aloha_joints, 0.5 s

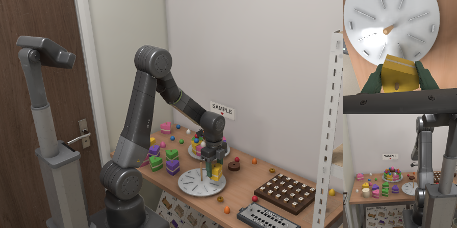R joints 1 32 103 0 44 -91, 463 -75 89, 0 0 -100, 100 0 0, 54. Torso joints 493. Base. Camera -555 -1050 999, 58 70 -41, 75 -66 -7
[0.022, 0.560, 1.803, -0.005, 0.776, -1.591, 0.49, 0.493, 0.000, 0.000, 0.000]

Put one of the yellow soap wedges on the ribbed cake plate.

[-0.166, 0.459, 2.013, -0.001, 0.671, -1.296, 0.40, 0.493, 0.000, 0.000, 0.000]
